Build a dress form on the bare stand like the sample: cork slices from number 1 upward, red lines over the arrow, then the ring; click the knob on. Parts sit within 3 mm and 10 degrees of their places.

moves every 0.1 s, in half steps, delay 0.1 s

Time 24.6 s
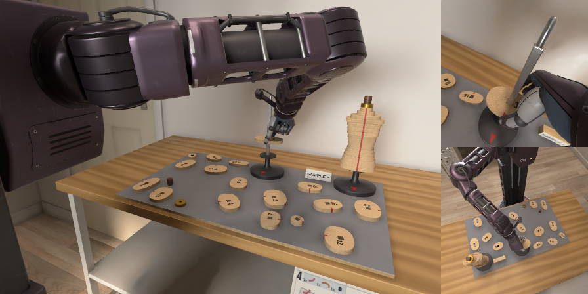C518 R538562453466592518546500589035t513506605i513571605m505538553r491536547l482535543e541498363

R497536500t500504500i500496500
R497524500t500499500i500501500
Rt500497500i500503500
Rt500495500i500505500
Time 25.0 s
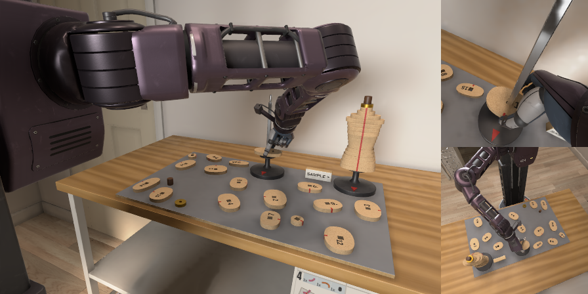C518 R538568453466592518546500589037t513505604i513571605m505538553r491536547l482535543e541500364

Rt500492500i500509500m500499504r500500503l500499501
Rt500495500i500507500m500498506r500499503l500498505
Rm500499507r500498506l500499503
Rm500500505r500500503
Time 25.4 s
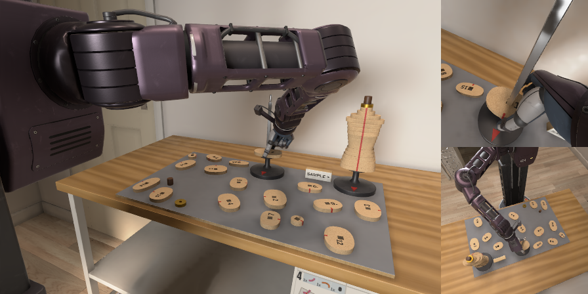C518 R538569453467593518546500589048t513498605i513580605m505536556r491535549l482534545e541500364

Rm500501503r500500503l501500501
R497498497m500501502
Rr500500502l500500501
Rm500500501l500500501
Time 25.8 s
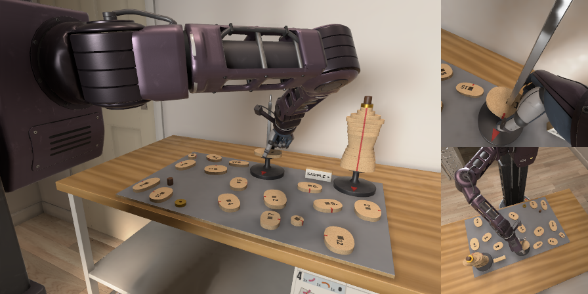C518 R538569453467593518546500589048t513498604i513581605m505537562r491534554l482533547e541500364

Rl500500501
Rr500499501l500500501
Rl500500501
R503494495
R515484487l501500501
R527470472500508500500
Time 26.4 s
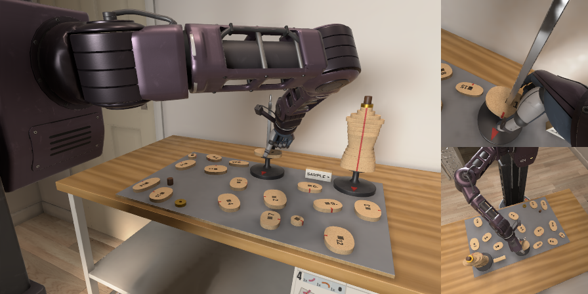C518 R539568453466592518547500589048t513498604i513581605m505537562r491534555l482533549e541500363

R532458455500520500500
R525456440497530500500
R512466430498536501500e514498417
R500482419501542502500
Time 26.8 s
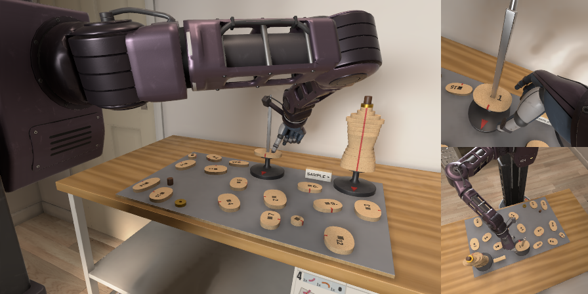C518 R545561444469593522558500581048t513498604i513581605m505537562r491534555l482533549e544497354

R490496404503548503500
R484506394503552503500
R477514389505554503500
R472520385505558503500
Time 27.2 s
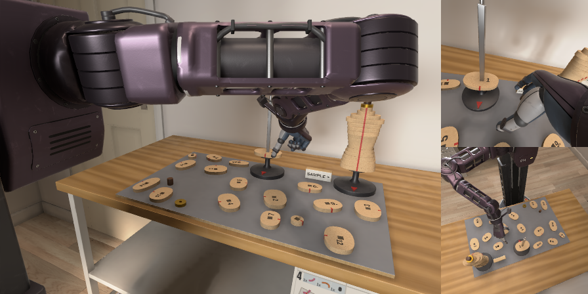C518 R544561426476592532581500559048t513498604i513581605m505537562r491534555l482533549e545500336

R467526386507560505500
R467530395505558503500
R467536411507552502500
R474538438504538502500
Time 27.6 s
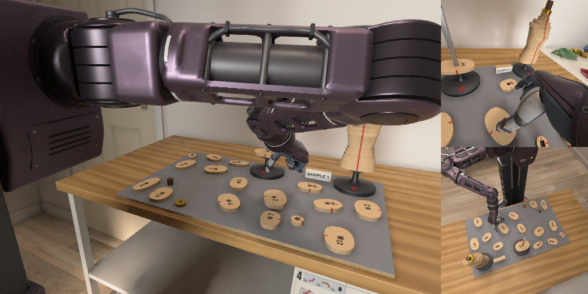C518 R539565405489589544597500524048t513498604i513581605m505537562r491534555l482533549e543504321

R481538471501524502500
R491528495
hold
R498504501500500500500
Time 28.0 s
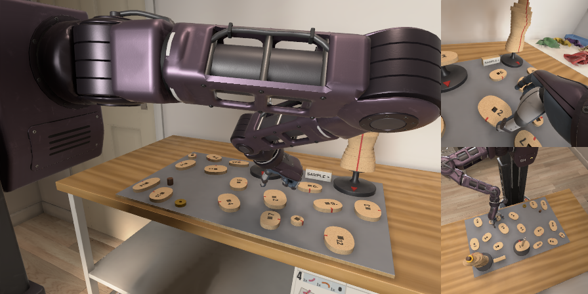C518 R536571400496588547600500510048t513498604i513581605m505537562r491534555l482533549e543506322

R497500500
hold
R497502503
R496512514
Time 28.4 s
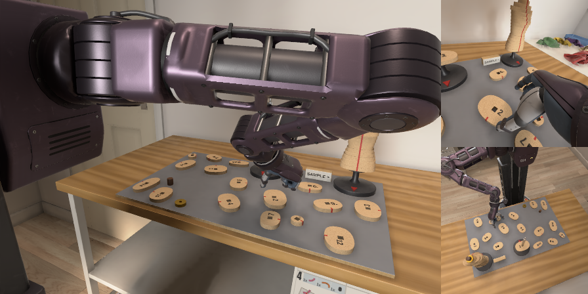C518 R536571400496588547600500510048t513498604i513581605m505537562r491534555l482533549e543506323

R495524525500502500500
R494544534
R493560535500504500500t500505500i500495500
R492556525
